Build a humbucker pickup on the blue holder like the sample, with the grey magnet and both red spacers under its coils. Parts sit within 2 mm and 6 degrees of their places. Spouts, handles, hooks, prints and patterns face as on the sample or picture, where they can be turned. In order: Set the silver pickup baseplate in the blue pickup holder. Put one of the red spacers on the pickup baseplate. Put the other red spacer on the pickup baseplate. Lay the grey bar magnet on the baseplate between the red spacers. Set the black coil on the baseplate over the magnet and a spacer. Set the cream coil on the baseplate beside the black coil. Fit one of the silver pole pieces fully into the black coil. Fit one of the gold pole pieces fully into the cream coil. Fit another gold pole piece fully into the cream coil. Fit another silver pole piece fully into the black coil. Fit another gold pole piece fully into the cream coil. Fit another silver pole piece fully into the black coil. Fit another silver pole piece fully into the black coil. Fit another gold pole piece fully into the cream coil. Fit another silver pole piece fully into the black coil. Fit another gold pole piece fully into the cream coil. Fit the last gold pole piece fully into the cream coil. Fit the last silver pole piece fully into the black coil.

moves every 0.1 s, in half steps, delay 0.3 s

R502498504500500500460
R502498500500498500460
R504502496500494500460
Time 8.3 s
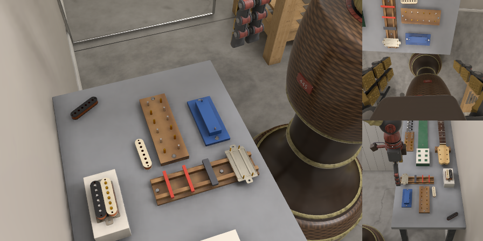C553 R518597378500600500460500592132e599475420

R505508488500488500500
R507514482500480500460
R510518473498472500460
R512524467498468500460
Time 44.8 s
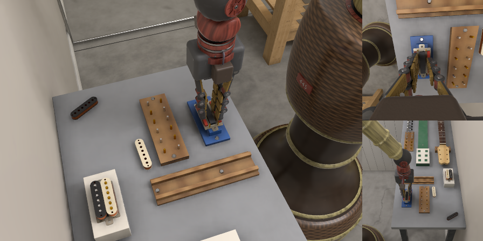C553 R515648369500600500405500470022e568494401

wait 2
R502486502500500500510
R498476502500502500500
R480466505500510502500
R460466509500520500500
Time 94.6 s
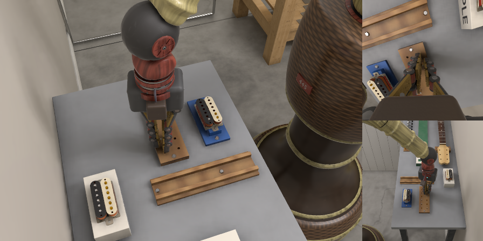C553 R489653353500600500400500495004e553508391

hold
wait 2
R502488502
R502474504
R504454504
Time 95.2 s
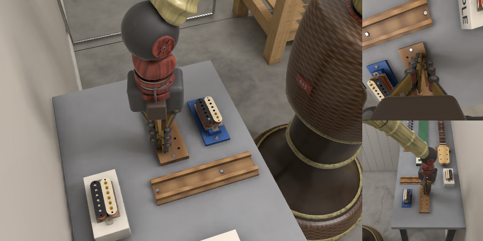C553 R490653353500600500400500495004e553508391

R515440509
R541440521
R568450534
R583472541
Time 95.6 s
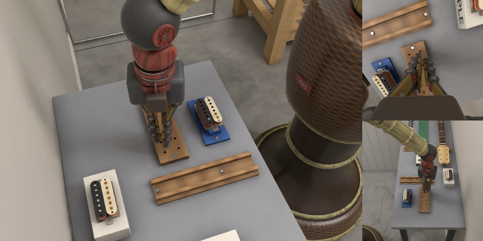C553 R490647353500600500400500495004e555505392

R581490539
R566506532
R550514525
R529516516
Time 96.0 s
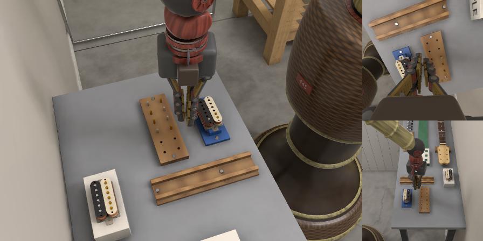C553 R504638360499600500400499495004e566495398

R517514511
R506506506
hold
hold
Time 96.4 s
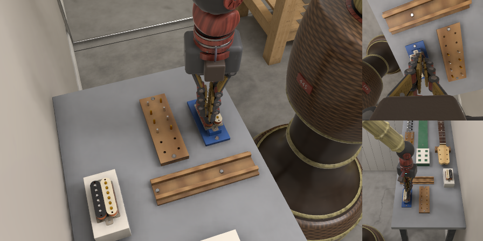C553 R513642364500600500400500495004e571493401

hold
R502500502
R502502502e488502493
R500504504
R500504504
R502506504
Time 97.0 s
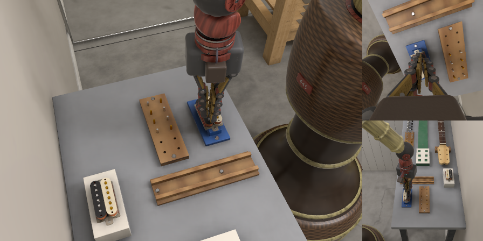C553 R514643365500600500400500495004e571493400

hold
R502502502
R502504502
R502506504
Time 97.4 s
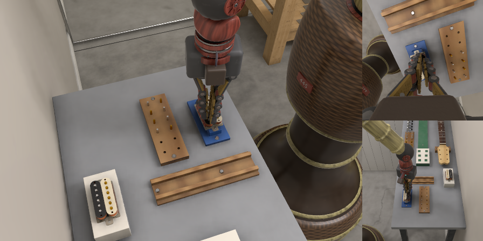C553 R514644365500600500400500495004e570493400

R502506504
hold
hold
hold
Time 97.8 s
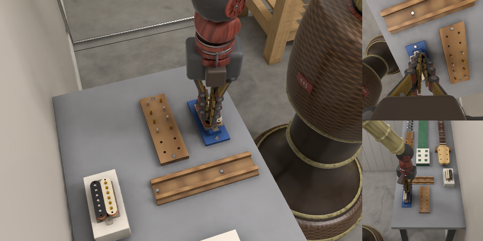C553 R514645365500600500400500495003e569494399

R502500504500500500510
R500496502500500500505
hold
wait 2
R502496504498498500500
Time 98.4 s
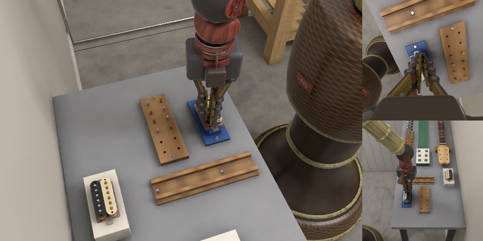C553 R514645365500600500400500495008e569494399

R502490504494486500500
R502484504492472499500
R502482506490466499500
R502484506490466499500
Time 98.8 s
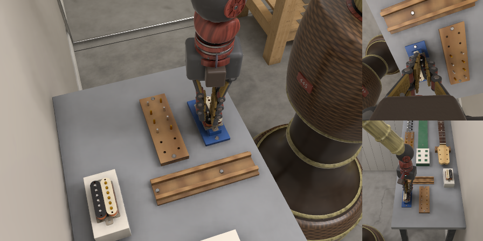C553 R514645365500600500400500493011e569494399

R502490504494478498500
hold
hold
hold
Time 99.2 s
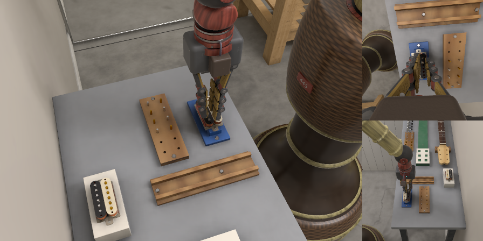C553 R514642365502600493405500470011e570492403

R500496502500500500489
hold
hold
hold
hold
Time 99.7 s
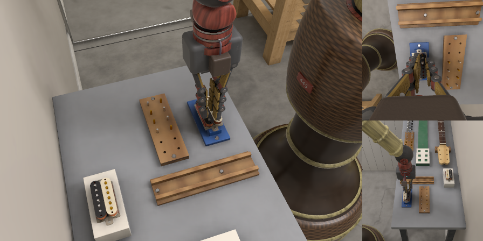C553 R514642365502600493405500469011e570492403

hold
hold
hold
hold
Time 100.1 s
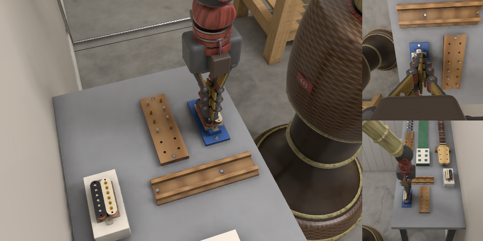C553 R514642365502600493405500469000e570492403

R502500504
R502502504
R502508504
R502514502
R504518504
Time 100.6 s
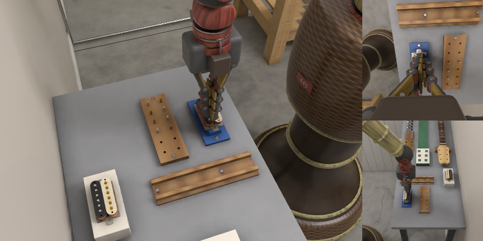C553 R514642365502600493405500469000e570492403

R506524504
R504522504
R504516504
hold
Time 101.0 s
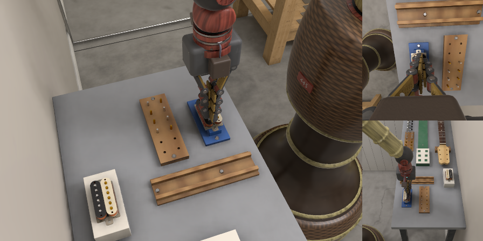C553 R514644365502600493405500469000e569493402

hold
R504500504500500500510
R500486502500502500507
R480468499502508500500
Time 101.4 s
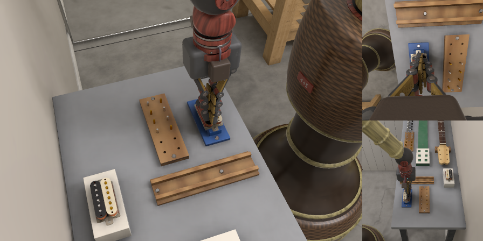C553 R514646365502600493405500469000e568494402

R458454495504516502500
R433470490506522502500
R421496487506524502500
R431528490506524500500
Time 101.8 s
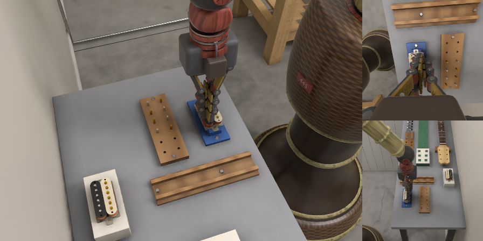C553 R511642365501600494404500473000e569493402

R454546495506520502500
R482550499504514502500
R498540502500508502500
R504528504500504502500
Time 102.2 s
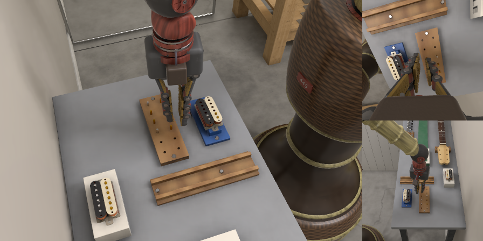C553 R496643362501600499401501489013e561498399

R502516504
R500508502
hold
hold
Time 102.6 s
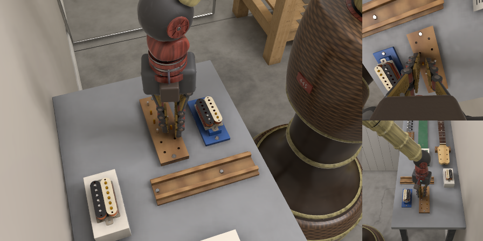C553 R495652362500600500400500495013e556503396

hold
R502496502498500500487
hold
R502496502500500500500
hold
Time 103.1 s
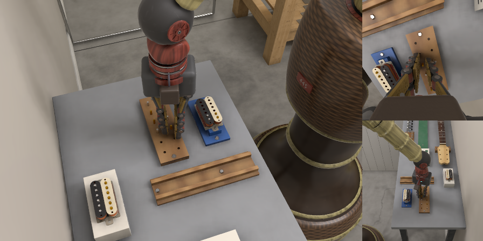C553 R495653361500600500400500495013e555504395

hold
R500498504
hold
hold
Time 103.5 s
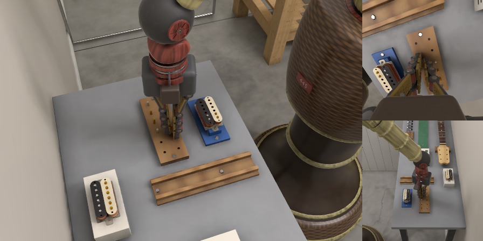C553 R495653361500600500400500495004e555504395

hold
hold
R502486502
R502474502
R504456504
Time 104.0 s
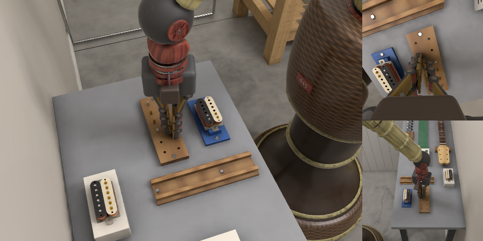C553 R495653362500600500400500495004e555504395

R510444505
R535440512
R563450520
R580470525
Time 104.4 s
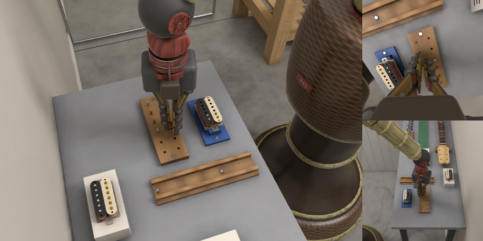C553 R495648362500600500400500495004e558502397

R580490525
R566506522
R549514517
R529514510
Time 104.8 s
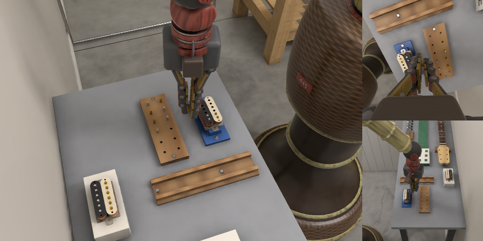C553 R506639365499600500400499495004e569493401

R514512507
R506506504
hold
hold
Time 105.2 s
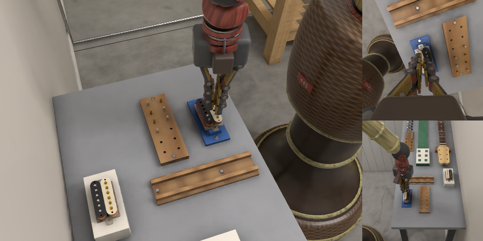C553 R517641368500600500400500495004e573491403

hold
R500498504
R500502502
R500504502
R500504502
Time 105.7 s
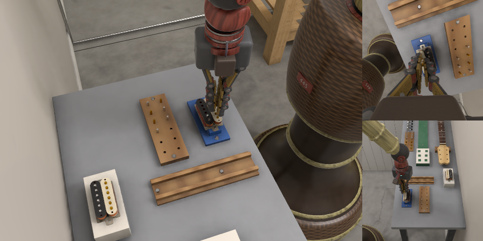C553 R517642368500600500400500495004e573491402

R502502504
R502502504
R502502502
R502504502
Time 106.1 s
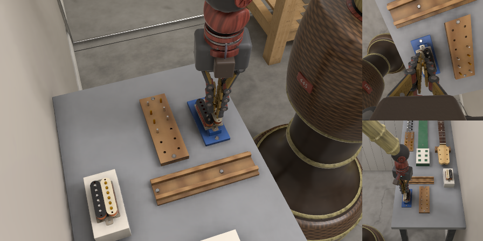C553 R517644368500600500400500495004e572492402

R502506502
R502506504
R502506504
hold
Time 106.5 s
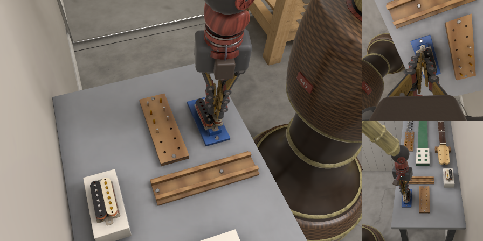C553 R517645368500600500400500495004e572492402

hold
hold
R502500504500500500510
R502496502500500500505
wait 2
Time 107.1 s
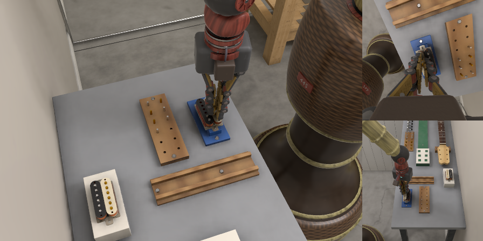C553 R517645368500600500400500495003e571492401

hold
R500496504498496500500
R500492504496484498500
R500486504492472499500
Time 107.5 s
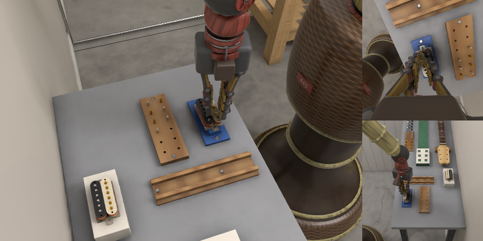C553 R518645368500600500400500495016e572492402

R502482506490466499500
R502482506490468499500
R502488504494478498500
hold
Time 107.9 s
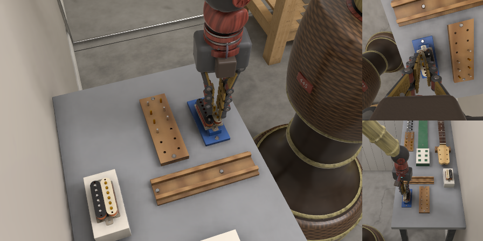C553 R517644368501600497401500484011e572492403

R500498502
hold
R502496504500502500489
R502496504
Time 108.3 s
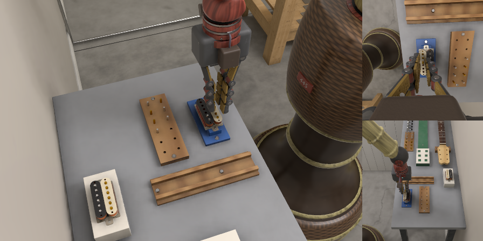C553 R518642369502600493405500468011e573491405

hold
hold
hold
hold
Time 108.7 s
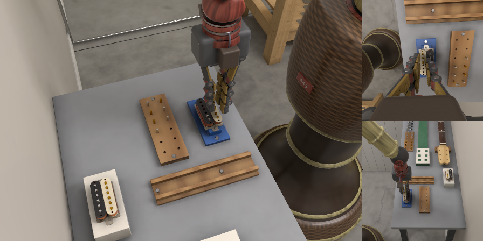C553 R518642369502600493405500469011e573490405

hold
hold
hold
hold
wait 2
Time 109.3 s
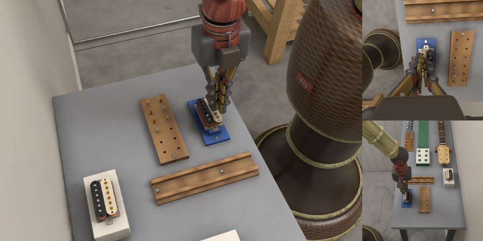C553 R518642369502600493405500469000e573490405

hold
R500500502
R500504502
R502510504
R504514504
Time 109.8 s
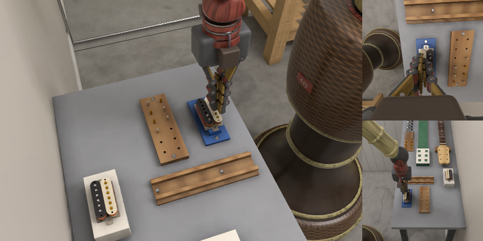C553 R518642369502600493405500469000e573490405

R504520504
R504524504
R504524504
R504518504
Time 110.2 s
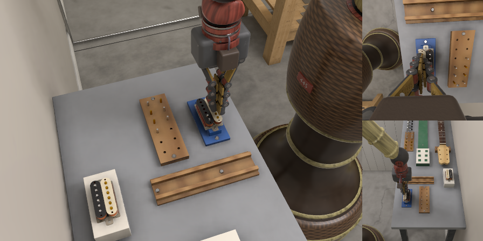C553 R518643369502600493405500469000e572491405

hold
hold
R504500504500500500510
R498486502500500500507
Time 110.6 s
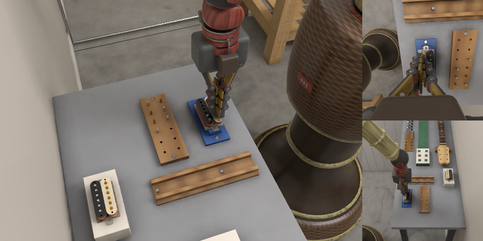C553 R518646369502600493405500469000e571492404

R480466495502504500500
R457452489502510500500
R431462480504516502500
R410484476504520502500
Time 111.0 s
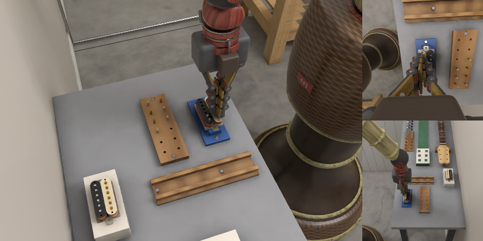C553 R517645369502600493405500469000e571492404

R404502470504520502500
R410516474504520502500
R431532480504518502500
R455544489504514502500
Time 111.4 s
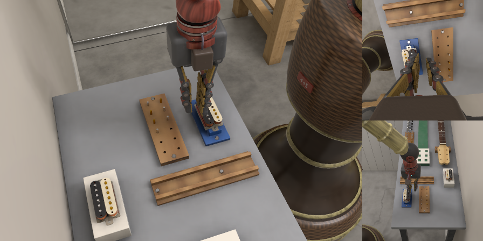C553 R504638365501600496402500479016e567493402

R480546495502510502500
R494540500
R502530504500502502500
R502518504
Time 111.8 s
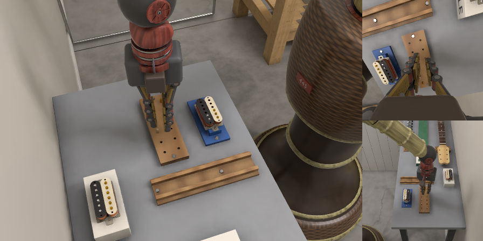C553 R488645359501600500400501492013e555503396

hold
hold
hold
R502498504
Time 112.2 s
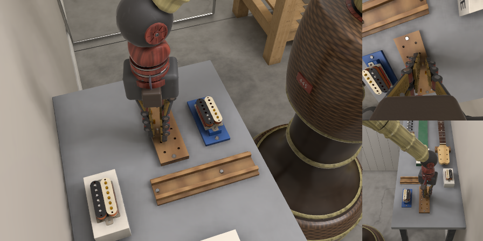C553 R487652359500600500400500494013e552507394

hold
hold
R500496502500500500487
hold
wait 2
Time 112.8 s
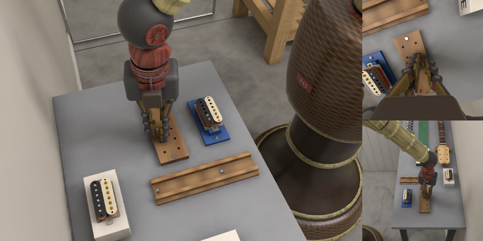C553 R487653359500600500400500494013e551508394

hold
hold
hold
hold
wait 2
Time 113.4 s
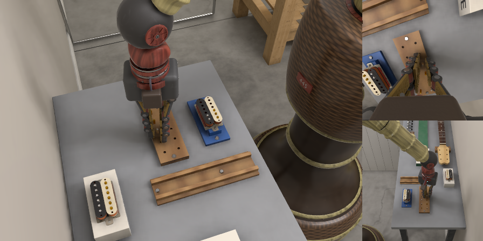C553 R487653359500600500400500494010e551508394

hold
hold
hold
hold
